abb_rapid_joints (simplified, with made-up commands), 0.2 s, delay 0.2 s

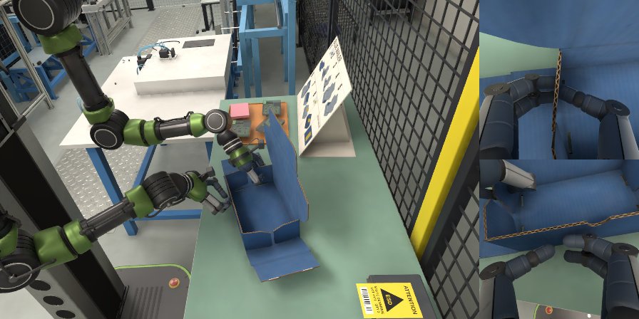R joints -34 -15 108 32 -42 85, 464 38 44, 71 12 -70, 15 -99 -2, 10, tips 0 -14 129, 12 13 131, -12 13 131. L joints -3 -1 99 37 -67 78, 578 145 28, 54 7 -84, 6 -100 -5, 0, tips 0 5 127, 12 -9 129, -12 -8 131. Torso joints 663. Base. Camera 577 -667 788, -7 77 -64, 100 0 -10
T_ROB_R: MoveAbsJ [-34.4,-14.6,108.5,31.6,-42.1,85.2], v10, fine, tool0;
T_ROB_R: g_MoveTo 9.8;
T_ROB_R: Set_thumb [0.0,-13.8,129.4];
T_ROB_R: Set_index [11.5,13.3,130.7];
T_ROB_R: Set_middle [-11.5,12.8,130.8];
T_ROB_L: MoveAbsJ [-3.3,-1.5,99.3,37.2,-67.1,78.3], v10, fine, tool0;
T_ROB_L: g_MoveTo 0.0;
T_ROB_L: Set_thumb [0.0,4.9,127.4];
T_ROB_L: Set_index [11.5,-9.3,128.9];
T_ROB_L: Set_middle [-11.5,-8.5,131.1];
Set_torso [663.0];
Set_base [0.0,0.0,0.0];

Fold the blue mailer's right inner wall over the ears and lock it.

T_ROB_R: MoveAbsJ [-34.4,-14.4,108.3,31.5,-42.3,85.3], v10, fine, tool0;
T_ROB_R: g_MoveTo 9.7;
T_ROB_R: Set_thumb [0.0,-14.5,130.0];
T_ROB_R: Set_index [11.5,12.7,131.4];
T_ROB_R: Set_middle [-11.5,13.1,130.9];
T_ROB_L: MoveAbsJ [-5.8,-7.2,99.4,39.0,-50.4,69.3], v150, fine, tool0;
T_ROB_L: Set_thumb [0.0,-8.2,118.4];
T_ROB_L: Set_index [11.5,2.7,123.9];
T_ROB_L: Set_middle [-11.5,9.5,116.1];
Set_base [-0.1,0.0,0.0];
